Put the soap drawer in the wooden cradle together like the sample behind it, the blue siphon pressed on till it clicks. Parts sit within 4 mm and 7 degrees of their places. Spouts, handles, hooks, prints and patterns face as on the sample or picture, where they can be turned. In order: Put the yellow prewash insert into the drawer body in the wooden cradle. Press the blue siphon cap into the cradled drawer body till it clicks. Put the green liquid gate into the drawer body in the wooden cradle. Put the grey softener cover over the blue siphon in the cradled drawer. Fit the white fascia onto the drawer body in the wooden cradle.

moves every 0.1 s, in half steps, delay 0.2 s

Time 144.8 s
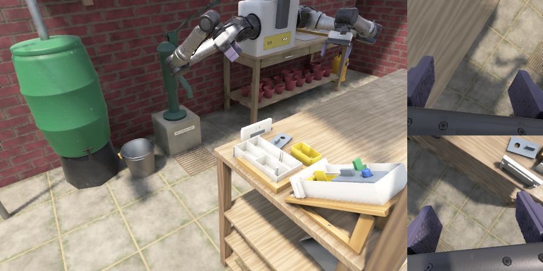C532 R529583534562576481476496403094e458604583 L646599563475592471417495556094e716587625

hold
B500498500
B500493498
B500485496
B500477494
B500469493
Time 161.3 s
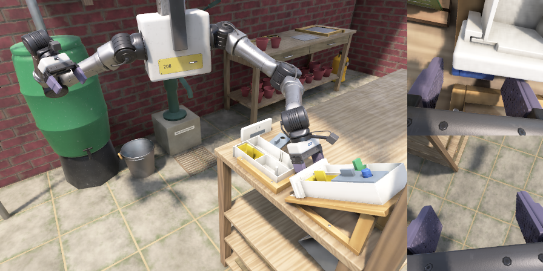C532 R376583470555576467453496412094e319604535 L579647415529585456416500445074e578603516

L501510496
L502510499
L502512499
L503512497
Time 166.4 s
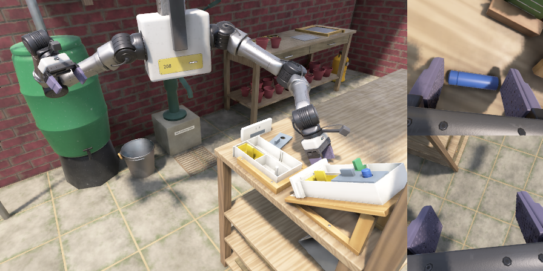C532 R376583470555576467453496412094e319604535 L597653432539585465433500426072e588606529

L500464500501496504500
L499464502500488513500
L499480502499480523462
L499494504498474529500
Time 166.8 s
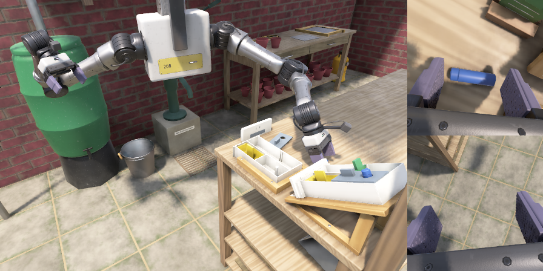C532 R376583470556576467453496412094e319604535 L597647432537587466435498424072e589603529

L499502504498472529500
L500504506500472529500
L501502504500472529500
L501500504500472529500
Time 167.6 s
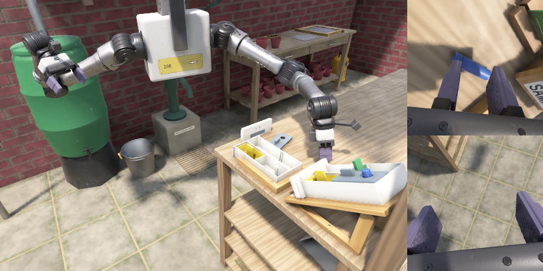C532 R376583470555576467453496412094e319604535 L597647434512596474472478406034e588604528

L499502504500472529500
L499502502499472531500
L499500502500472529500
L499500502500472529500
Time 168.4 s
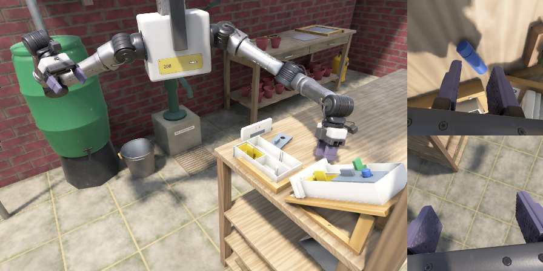C532 R376583470555576467453496412094e319604535 L596648435482594470521474406034e587606529

L500498500498474529500
L499500502498472529500
L499500502500472529500
L501500502500472529500
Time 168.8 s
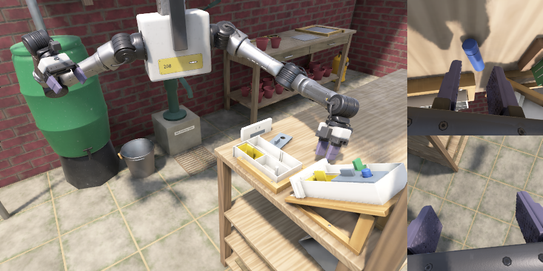C532 R376583470555576467453496412094e319604535 L596647435470588465544480412034e587608530

L502500501500474529500
L502498501498474529500
L500498500498474527500
L502500501499480523500
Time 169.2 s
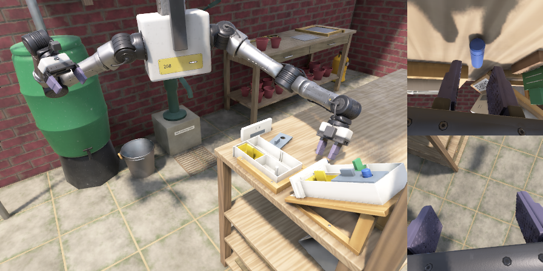C532 R376583470555576467453496412094e319604535 L597647436460581457563491423034e587611532

L500500500500486515500
L501500498500494508500
L500500500499498502500
L500498500
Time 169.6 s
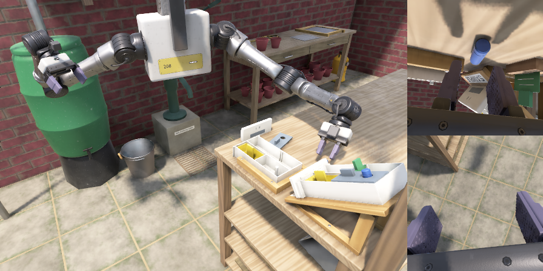C532 R376583470555576467453496412094e319604535 L597647436455574451574500432034e587614534

hold
L500502500
L502514499
L503526497
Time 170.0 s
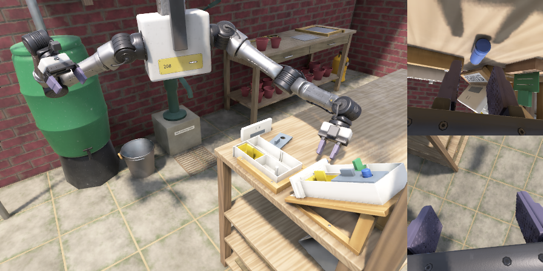C532 R376583470555576467453496412094e319604535 L597647436455574451574500432034e587614535

L502532499
L500528500
L500518500
hold
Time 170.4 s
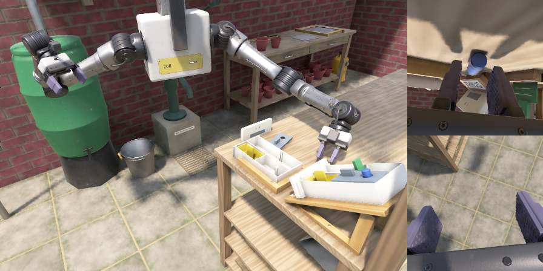C532 R376583470555576467453496412094e319604535 L597653436455574451574500432034e586615533

hold
L500498500500500500466
hold
hold
hold
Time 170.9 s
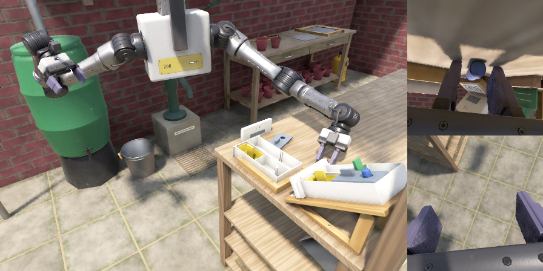C532 R376583470555576467453496412094e319604535 L597653436455574451574500432034e585615533

hold
hold
hold
hold
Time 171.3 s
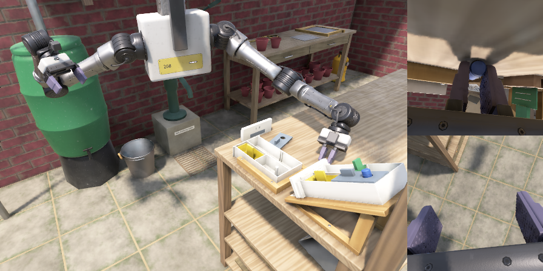C532 R376583470555576467453496412094e319604535 L597653436455574451574500432017e585615533

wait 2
L500482500
L500460500
L498432499499502498500
L496416499498504493500
L489414497498510487500
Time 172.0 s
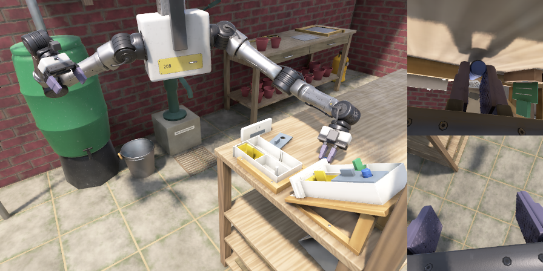C532 R376583470555576467453496412094e319604535 L597650436455574451574500432017e586614534

L480426496499516481500
L473454494499522475500
L471478493498524472500
L471496493497524470500
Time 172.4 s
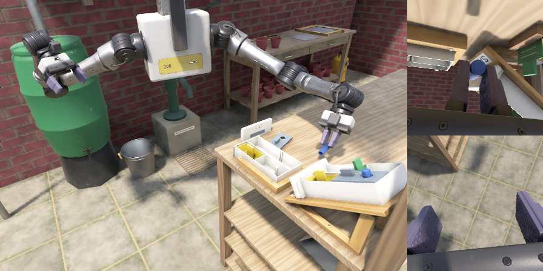C532 R376583470556576467453496412094e319604535 L594632435459579453567491426017e591607534

L471498493497524470500
L471500491497524470500
L471500491499524470500
L471500491499524470500
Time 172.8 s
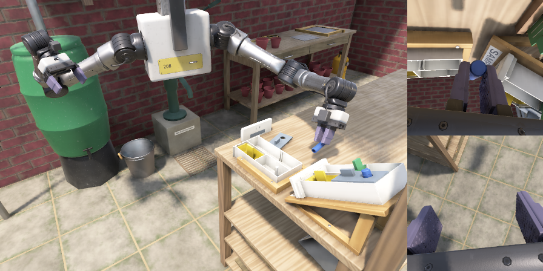C532 R376583470555576467453496412094e319604535 L589631434468585458552478418017e590606533

L473498494497524470500
L473498494497524470500
L473498492497524470500
L471498491499524470500
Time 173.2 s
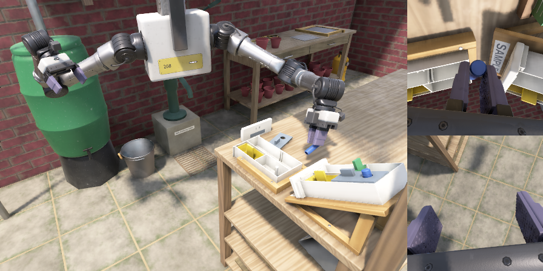C532 R376583470555576467453496412094e319604535 L583630432482590461529467410017e589604530

L473498492499524470500
L471498491497524470500
L471498491497524470500
L471496491497524470500
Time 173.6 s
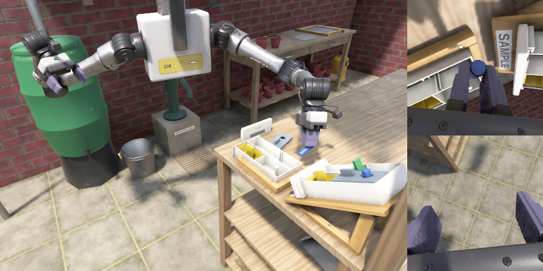C532 R376583470555576467453496412094e319604535 L578630430493592462508462408017e588603528

L473496492499524470500
L473498492499524470500
L474498490497524470500
L472496489497524470500
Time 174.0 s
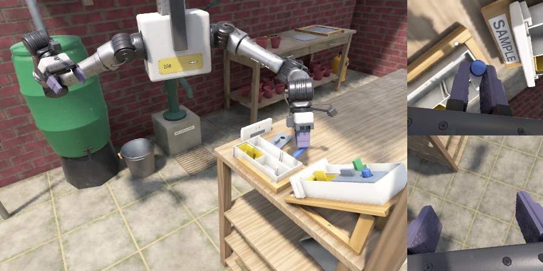C532 R376583470555576467453496412094e319604535 L572630429506591460484461409017e587601526

L471496491497524470500
L471496491497524470500
L471496491497524470500
L472496489499524470500
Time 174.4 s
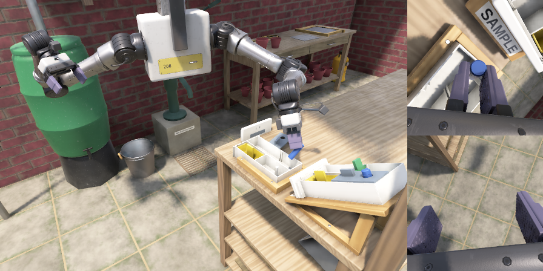C532 R376583470555576467453496412094e319604535 L566629426519588456460466415017e586600523

L472496489499524470500
L470496489497524470500
L469494491497524470500
L471496491497524470500
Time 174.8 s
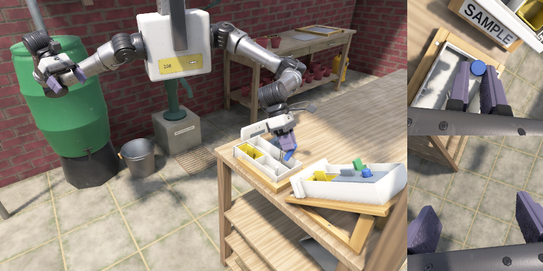C532 R376583470555576467453496412094e319604535 L560628424529582450440475424017e584599520

L472496489499524470500
L472502489498522472500
L474506490497520474500
L481518494498516480500
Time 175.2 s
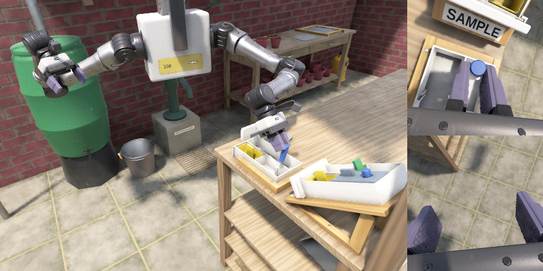C532 R376583470555576467453496412094e319604535 L554627422538573442422491438017e581597516

L489522497499510489500
L494518498
hold
L500500500500500500500
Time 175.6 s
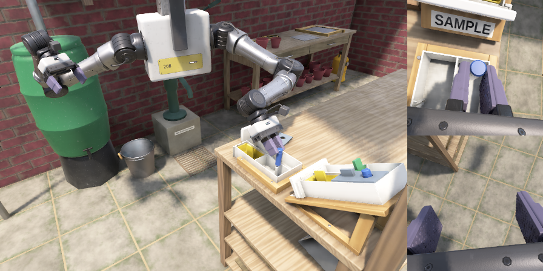C532 R376583470555576467453496412094e319604535 L550630421540567438416500446017e580598516

hold
hold
L499504502
L499506502499500498500
L499510502
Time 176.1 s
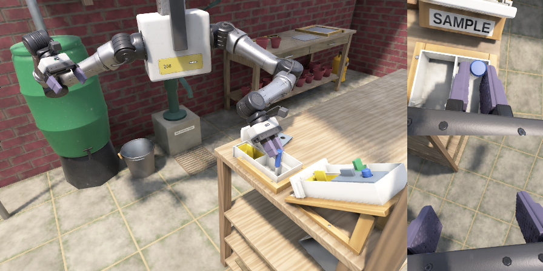C532 R376583470555576467453496412094e319604535 L550631421540567438416500446017e579599516

L499510502
L500510500
L500510500
L500512500
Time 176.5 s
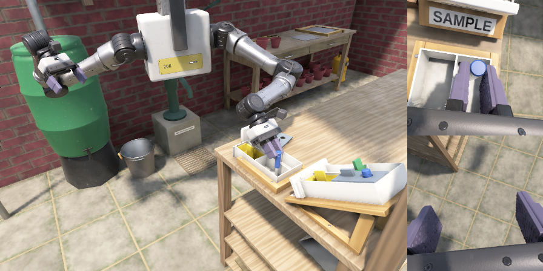C532 R376583470555576467453496412094e319604535 L550633421541566437416501446017e579600516

L500512500
L500512500
L500510500
L501510498
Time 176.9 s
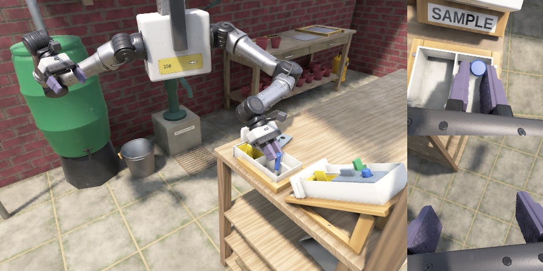C532 R376583470555576467453496412094e319604535 L550635421541566437416501446017e579601516

L501510498
L500512500
L500512500
L502512501
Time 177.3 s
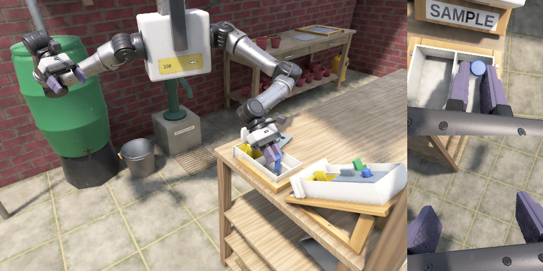C532 R376583470555576467453496412094e319604535 L550638421541566437416501446017e578602516

L500510500
L500510500
L500512500
L500512500
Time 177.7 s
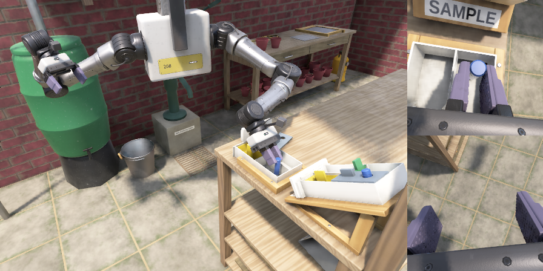C532 R376583470555576467453496412094e319604535 L550640421541566437416501446017e578603517

L500510500
L500510500
L500510500
L500512500
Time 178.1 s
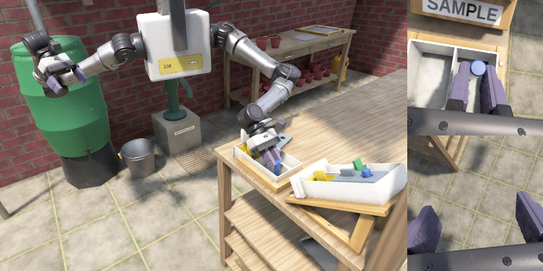C532 R376583470555576467453496412094e319604535 L550642421541566437416501446017e578604517

L500510500
hold
L500502500
hold
